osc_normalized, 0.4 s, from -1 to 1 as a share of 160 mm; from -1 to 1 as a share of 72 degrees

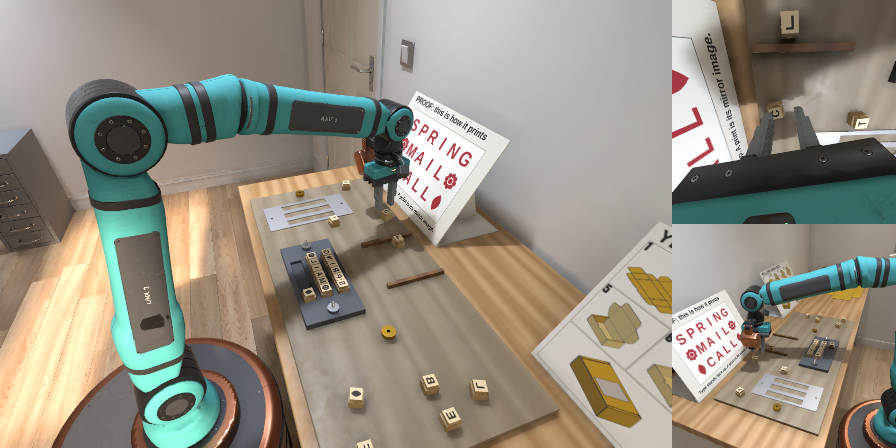R 613 303 895, -1 -1 -100, -90 -44 1, 29. Camera 424 -503 1419, 6 81 -58, 100 -9 -2

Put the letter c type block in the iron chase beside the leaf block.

[0.015, 0.017, -0.010, -0.002, -0.001, 0.003, 0.47]
